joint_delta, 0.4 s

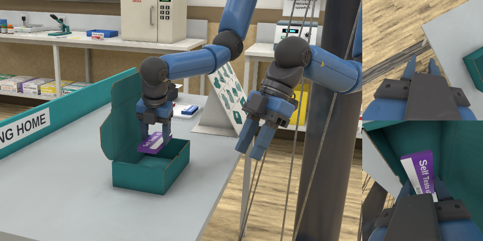R joints -12 16 74 -11 -102 -27, 485 -175 120, -17 -23 -96, 61 -79 8, 57. L joints 1 -6 115 1 -82 -2, 496 222 220, 46 -1 -89, -2 -100 0, 34. Torso joints 827. Base. Camera 1080 796 546, -55 -78 -31, -82 57 2

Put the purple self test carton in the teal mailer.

R507534338513619513490 L500500501500500500500 B500500500
